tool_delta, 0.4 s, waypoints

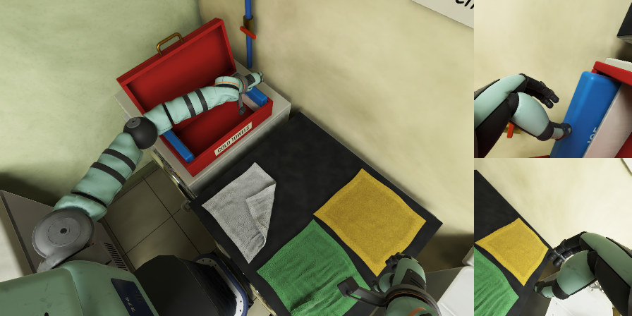R 246 529 1, 0 100 0, 75 0 66, 38, tips 13 14 104, 18 65 105, 4 65 105. L 12 710 647, -3 86 51, -82 27 -51, 37, tips 12 -15 104, 18 -64 105, 4 -65 105. Base. Camera 1693, -6 90 43, 100 7 0

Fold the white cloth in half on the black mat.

R499500500500500500501t500499500i500500500m500500500 L532512457502509521501t500500500i500500500m500500500 B500500500
